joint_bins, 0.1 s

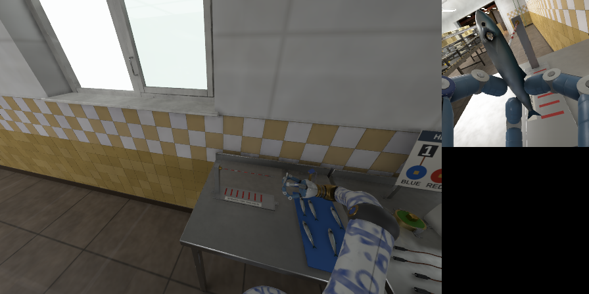R joints 31 66 14 64 64 105 15, 590 10 1033, -6 100 3, 59 6 -81, 19, tips 0 -18 131, 17 9 131, -14 6 130. Torso joints 534. Base. Camera 26 173 1579, 81 21 -54, 25 -97 0

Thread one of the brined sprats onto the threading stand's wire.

127 130 128 128 128 127 126 7 128 128 128 128 128 128 128 128 128 128 128 128 128
